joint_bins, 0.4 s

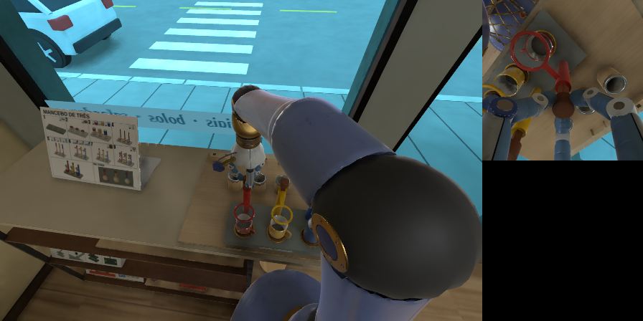R joints -77 9 -52 105 7 68 9, 402 190 228, 2 0 -100, 97 24 2, 19, tips 0 -17 146, 16 9 146, -15 9 146. Torso joints 572. Base. Camera 20 161 698, 69 9 -71, 12 -99 0

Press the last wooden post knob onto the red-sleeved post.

127 126 128 126 126 131 129 43 128 122 130 135 132 130 121 132 130 128 128 128 128
